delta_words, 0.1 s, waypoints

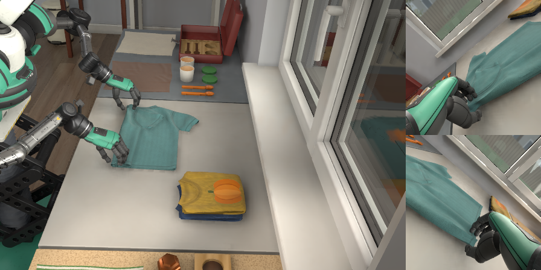R -238 844 1018, 17 99 0, 99 -17 3, 28, tips 15 25 124, 21 68 125, 4 68 125, -12 69 122, -28 70 109. L -242 845 1339, 17 98 0, -98 17 -2, 28, tips 15 -25 124, 21 -68 125, 4 -68 125, -13 -69 121, -28 -71 109. Base. Camera 870, 3 58 81, 100 -6 0

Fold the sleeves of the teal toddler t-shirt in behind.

R right 5 up 25 tipleft 2 open 6t500497500i500501500m500504500r500501500l500503500 L right 5 up 25 tipleft 2 open 6t500502500i500497500m500499500r500499500l500499500 B500501500
